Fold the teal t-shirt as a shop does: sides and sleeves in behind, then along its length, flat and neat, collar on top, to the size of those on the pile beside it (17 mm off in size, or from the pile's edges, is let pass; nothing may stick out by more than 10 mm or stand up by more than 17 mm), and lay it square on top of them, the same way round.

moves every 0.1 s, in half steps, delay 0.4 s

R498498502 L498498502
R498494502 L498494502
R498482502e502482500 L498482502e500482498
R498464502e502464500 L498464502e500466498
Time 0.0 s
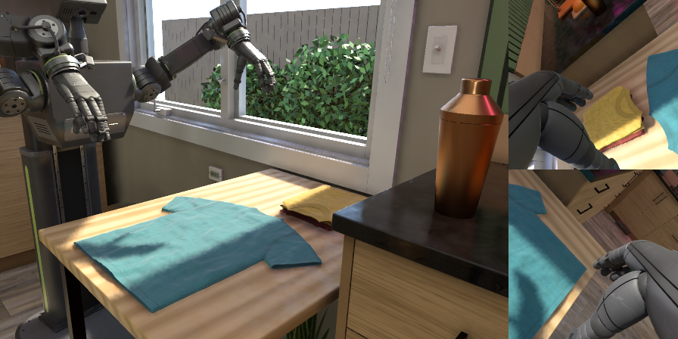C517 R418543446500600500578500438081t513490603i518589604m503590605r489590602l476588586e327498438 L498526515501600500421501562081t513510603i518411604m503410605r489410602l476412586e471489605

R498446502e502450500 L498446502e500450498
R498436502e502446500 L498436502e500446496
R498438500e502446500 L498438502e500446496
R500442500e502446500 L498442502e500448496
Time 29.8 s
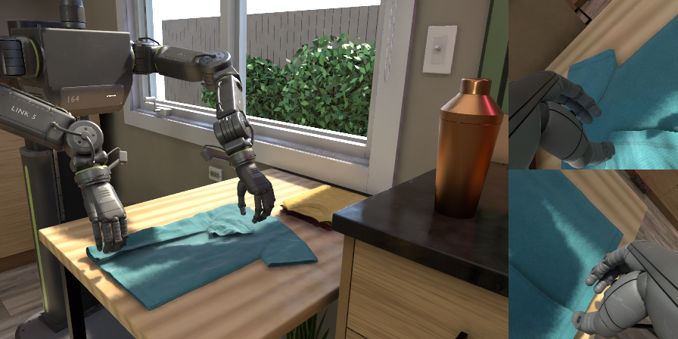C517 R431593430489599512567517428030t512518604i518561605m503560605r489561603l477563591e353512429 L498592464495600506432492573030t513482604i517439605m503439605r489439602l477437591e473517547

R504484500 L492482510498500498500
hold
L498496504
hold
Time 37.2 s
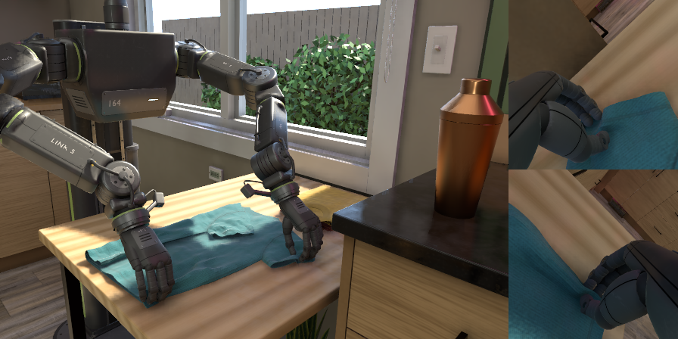C517 R458605404500600499569500427004t514536600i518552603m504553604r489553602l477554592e378520421 L523604439500600499431500573010t514468602i517446604m503444604r489445602l477444591e504527524

R492504508r500498500 L494504510i500505499m500503500r500503500
R492506508t501507497i500493498r500498500l500498500 L494504510t500495499r500503500l500503500
R492506508t501508497m500497499r500498500 L494504510i500506499m500502500r500503500
R492506508i500493498l500498500 L494506508t500494498m500502499l500502500
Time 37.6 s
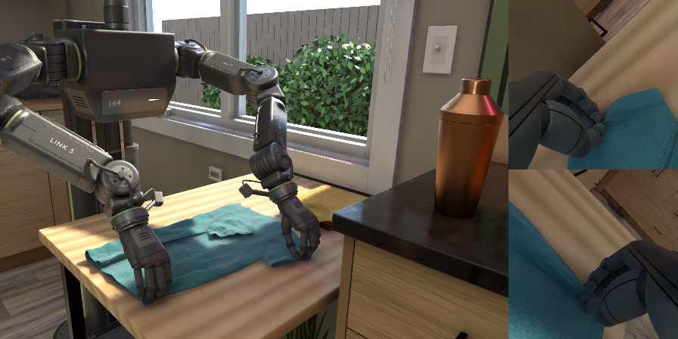C517 R457605405500600499569499427001t514537601i517550604m504551604r489549602l477551592e377520421 L523604440500600499431500573001t514463600i517451604m503448604r489449602l477447591e505526525

R492506508m500496499 L494506508i499507498m500503500r500502500l500502500
R494506508i500492498r500499500 L494506508t501493498i499507498r500502500l500502500
R494506506t501508497 L494506508m500502500
Rt501509497r500499500l500499500 Lt501493497i500508497m500502499r500502500l500502500
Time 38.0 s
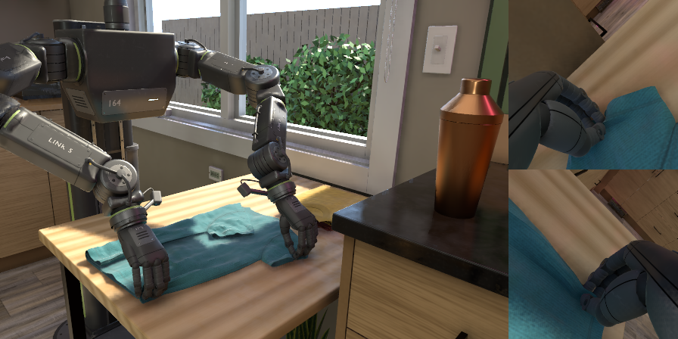C517 R456605406500600499569499427000t514537601i517550604m503550604r489547603l476549592e376520421 L522604441500600499431500573000t514462601i518451604m503451604r489452602l476450591e506526526

Ri500492497m500496499r500499500 Lt501493497i500509497m500502499
L498504504502500500500
R498504502t501510496i500491497r500499500
Rl501499500 L498506504t501493497
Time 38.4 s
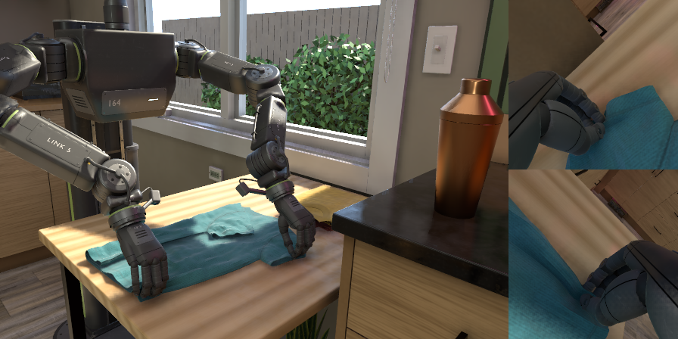C517 R455605407500600499568499427000t514536602i517550605m503549604r489546602l476547592e375520421 L521604441500600499431501573000t513461601i517450605m503453604r489454602l476452591e506526526

Lr500501500
Rr500499500
Rm500495498 Ll501501500
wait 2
R498504502502500500500
R498502502 L498504504
R498500502 L498498504
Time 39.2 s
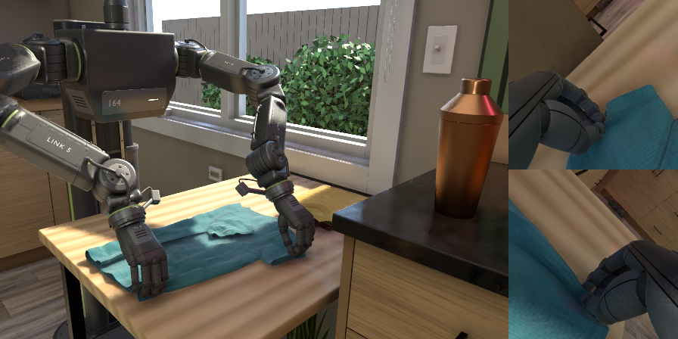C517 R455605407500600499568499427000t514537602i518550605m503548605r489544603l477546592e375520421 L521604441500600500431500573000t514461601i518450605m503454603r489456602l477454591e507526526

R498498502500500500500 L498492504
R498494504498500498500 L498484504m500501500
R496490504 L498476504500500498500t501492497i499509497
R496486504496500496500 L496470508498500498500
R496482504494500496500i499491497 L494466510i499510497
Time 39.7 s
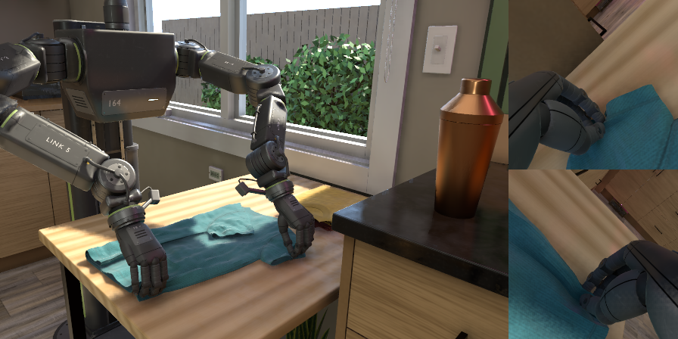C517 R455605407500600500569500427000t514537602i518550605m503548605r489544603l477546592e375520421 L521604442500600500431500573000t514461601i518450605m503454603r489456602l477455591e507525527

R496482506494500494500 L492462512498500498500m500501500r500501500l500501500
R496480506494500494500 L488460514498500498500
R496480508494500494500l500499500 L486456518t502492497m500502500
R494480510494500494500t501511496i499490497r500499500 L480456522498500498500t502491496i499510496e516468520
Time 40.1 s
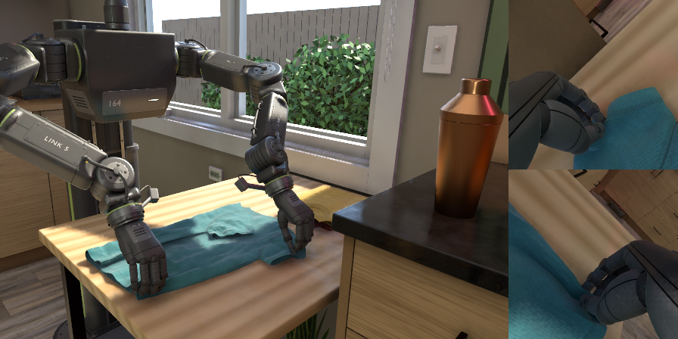C517 R455603407502600499569498427000t514537602i518550605m503548605r489544603l477546592e373520421 L521601442501600500431501573000t513461601i518450605m503455603r489456602l477455591e508523528

R492480512494500494500 L478456528498500498500r500501500e516464520
R490480512492500494500t501511495 L472458532496500498500l500501500
R488482514492500494500t501512495m501495498 L470460536496500498500i500511496
R488484516492500494500 L464464540
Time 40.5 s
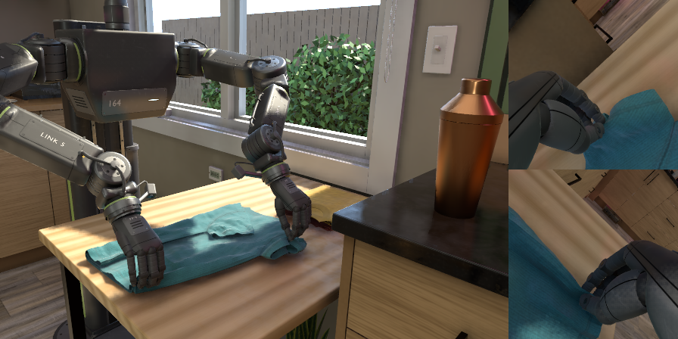C517 R454600408505600496568493427000t514536602i518550605m503548605r489544603l477546592e370519421 L519594444502600498432502573000t513461601i518451605m503455604r489457602l477455591e511519531

R486486516492500492500 L462470542498500498500
R486486518492500492500r500499500l500499500 L460476546498500496500
R484490518492500492500 L458482548t502493497i499508497e510486522
R486492516494500494500i500489496 L464486542498500498500t500505504i500503501m500503501r500504500l500504500e508490516
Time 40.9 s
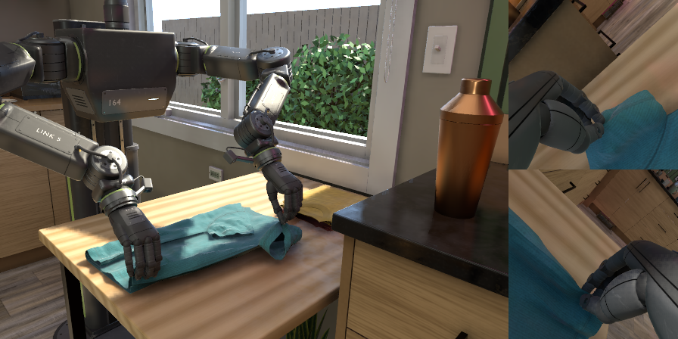C517 R453597409509599491568488428000t514536603i517549606m503548605r489543603l477545592e367519421 L514587448503600496431505573000t512460601i517451605m503456604r489458602l477456591e514513535

R490496510496500496500 Lr500500499l500501500e504494508
R496498506 L490498512t500503503i500505500l500499500
Lt501497499i499505498r500498500
hold
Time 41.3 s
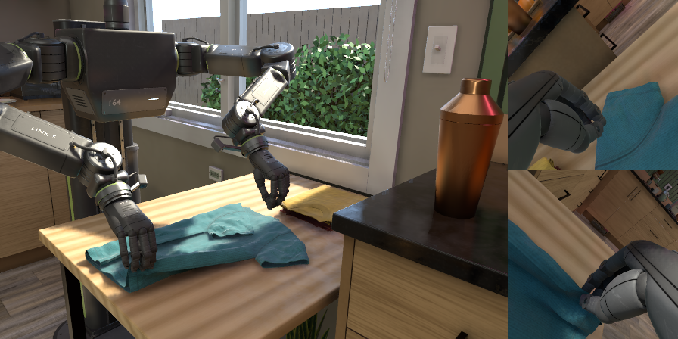C517 R451595412513598487567481428000t514536603i517549606m503547605r489543603l477544592e363520422 L508582456505600494432508572000t513459601i518454605m503456604r489458602l477456591e517510540

Lt501497499
Lt501496499i500505499m500502499
L500498502i500505499
L502498500t501502500i500499500m500496500r500495500l499495501
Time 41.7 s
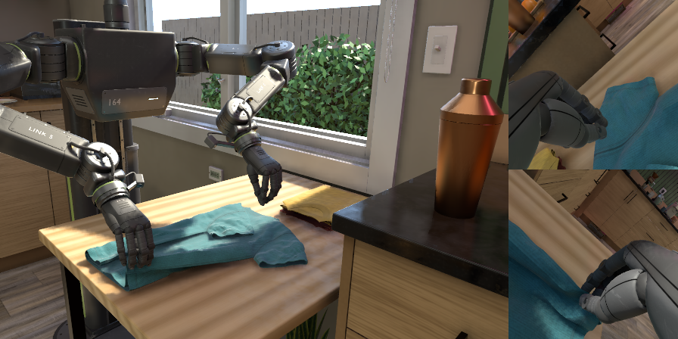C517 R450594413515598485567479429000t514536603i518549606m504547605r489542603l477544592e362520422 L505582459506600494432508572000t512463604i518456606m503458605r489458602l477457591e517509541

L504500496t500513501i500489501m499485502r500490500l499489501
L510502488t500520500i501483500m500483501r500482500l500483500
L514504482t500518500i500482499m501484499r500486500
L520504474500500502500i500492498m501491499
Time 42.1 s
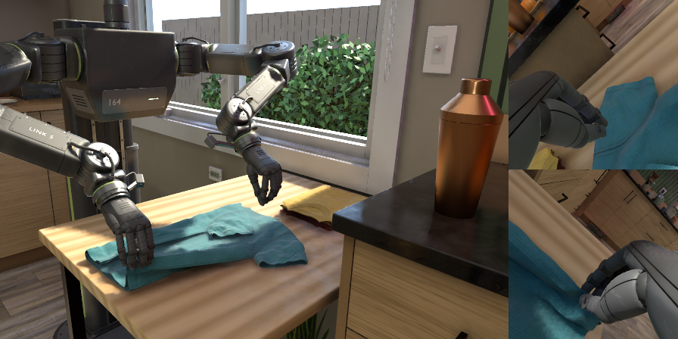C517 R450594413515598485567479429000t514536603i518549606m504547605r489542603l477544592e362520422 L505582459506600494432508572000t512462604i518455606m503458605r489458602l477456592e517509541

L524508470502500502500i499494498r500494500l501494500
L526510464m500498500
L528514462502500502500
L528518462i500499500e482514468
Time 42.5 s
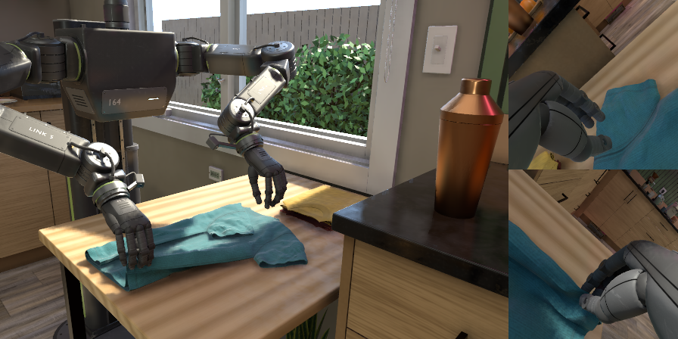C517 R450594413515598485567479429000t514536603i518549606m504547605r489542603l477544592e362520422 L506582457505600494432508573023t512479605i518443607m503442606r489443602l476441592e517510540

L528522462502500502500
L526526466502500502500
L524530468
L520534472500500502500
